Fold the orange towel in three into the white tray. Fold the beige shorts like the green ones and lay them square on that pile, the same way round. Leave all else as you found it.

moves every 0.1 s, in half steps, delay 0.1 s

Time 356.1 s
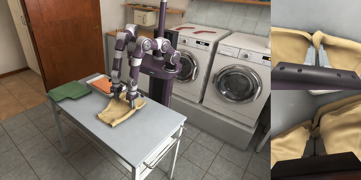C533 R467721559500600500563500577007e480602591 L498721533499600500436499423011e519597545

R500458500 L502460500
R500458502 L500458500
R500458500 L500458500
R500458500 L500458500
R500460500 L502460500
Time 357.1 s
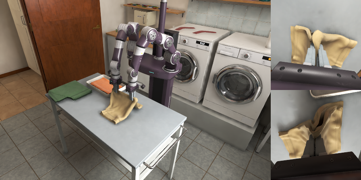C533 R466704558500600500563500577007e483591597 L498705532499600500436500423011e525585550

hold
hold
R502508502 L502508502
R500518502e499518496 L502518500e492508497
R500526502 L502524500e486520489
R500524502 L502526500
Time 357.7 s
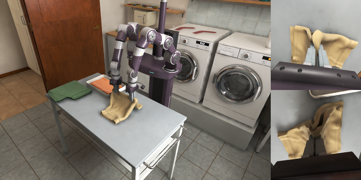C533 R467706558500600500563500577007e483593596 L498706532499600500436500423011e524586549

R502524502 L502526502
R502524502500500502511 L502522502
R502516502 L502514500
R502510502500500500512 L502508500
R502506500
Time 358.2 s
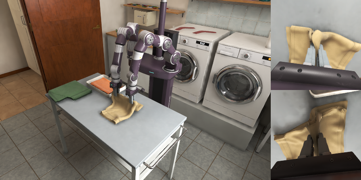C533 R466712558500600500563500577018e482597594 L498713532500600500436500423011e522591547

R502508500500500500504
R502508500
R502508502
hold
hold
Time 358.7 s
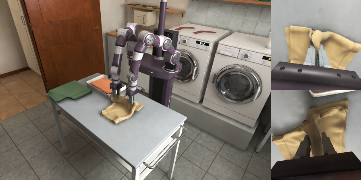C533 R467715558500600501563500577034e481599593 L498713532499600500436500423011e521591547

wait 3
L502498502
hold
R502498502
hold
hold
R502500498500500500521
R503502494500500500538
R505506495
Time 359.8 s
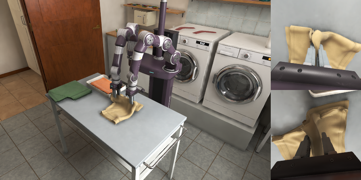C533 R467715558500600500563500577039e481599593 L498713532499600500436500423011e521591547

R507508495
R506514499
R502518500
R502522502
R502522502
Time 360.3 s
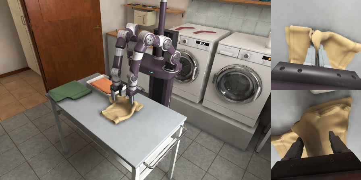C533 R467718557500600501563500577072e481602591 L498713532499600500436500423011e521591547

R502518500
R500512502
hold
R502500502
hold
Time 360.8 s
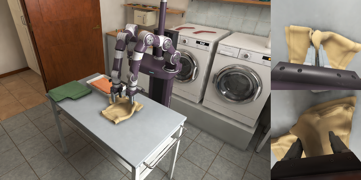C533 R467723557500600500563500577072e481605589 L498713532499600500436500423011e521591547

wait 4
R502498502500500500491
hold
hold
hold
R500500500500500500492
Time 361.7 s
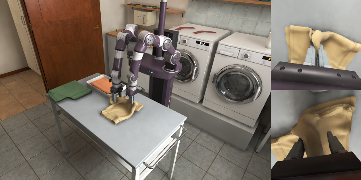C533 R467723557500600500563500577063e481605589 L498713532499600500436500423011e521591547

R502498500
R502496502500502500491
hold
R502496502500500500491
hold
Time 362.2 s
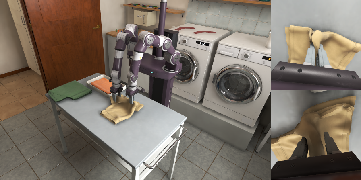C533 R467722557500600500564500577037e481605589 L498713532499600500436500423011e521591547

R502494500500500500492
hold
R502496502500500500490
R502496502
R502494502498500502492
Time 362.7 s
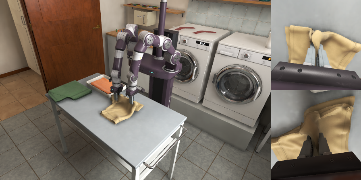C533 R468722557500600501564499577020e481604589 L498713532499600500436500423011e521591547

hold
R502496502500500500500
hold
R502498502500500500493
R502498502500500500493
